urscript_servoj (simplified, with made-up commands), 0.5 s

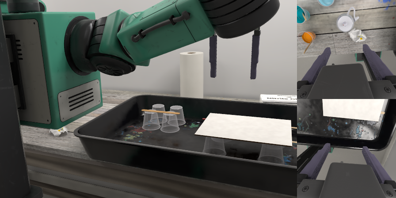R joints 57 117 -31 131 120 -101 25, 286 -387 265, 0 0 -100, 0 -100 0, 80. L joints -11 116 23 123 117 -84 40, 392 300 215, 0 0 -100, 0 -100 0, 80. Torso joints 708. Camera -423 -490 400, 88 40 -27, 41 -91 -4
right: servoj([0.9945, 2.0391, -0.5391, 2.2840, 2.0974, -1.7663, 0.4296])
right: rq_move(0)
left: servoj([-0.1992, 2.0248, 0.3934, 2.1501, 2.0343, -1.4646, 0.6896])
left: rq_move(0)
set_torso([0.708])

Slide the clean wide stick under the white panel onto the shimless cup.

right: servoj([0.9980, 2.0485, -0.5597, 2.2950, 2.0909, -1.7490, 0.4249])
left: servoj([-0.2019, 2.0201, 0.3856, 2.1571, 2.0245, -1.4572, 0.6924])
set_torso([0.730])
